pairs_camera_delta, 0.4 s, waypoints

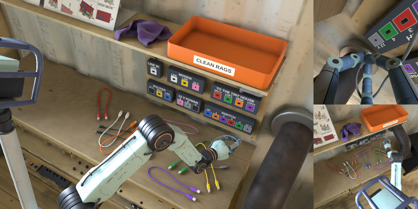R 375 175 1482, 82 -30 48, -7 -89 -44, 4, tips 0 -12 147, 4 2 143, -9 9 147. Base. Camera 1298, 0 -72 -70

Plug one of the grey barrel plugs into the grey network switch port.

position x=+20 y=-20 z=+14 rotation rx=+5.3 ry=+1.7 rz=+2.1 grip=-4 thumb thumb_x=+0 thumb_y=+8 thumb_z=-4 index index_x=-3 index_y=-2 index_z=-2 middle middle_x=+10 middle_y=-10 middle_z=-6
